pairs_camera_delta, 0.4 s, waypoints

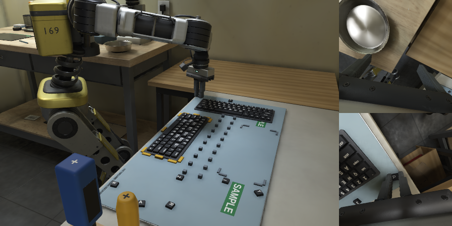R 125 -79 1178, 0 90 43, -71 -30 64, 16. L -174 -403 1361, 0 90 43, 98 8 -18, 110. Base. Camera 452, 0 -90 -43

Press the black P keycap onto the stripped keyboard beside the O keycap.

R: position x=-1 y=-13 z=-10 rotation rx=+0.0 ry=-1.0 rz=-0.5 grip=-1 | base forward=+0 left=+0 turn_left=+0.0
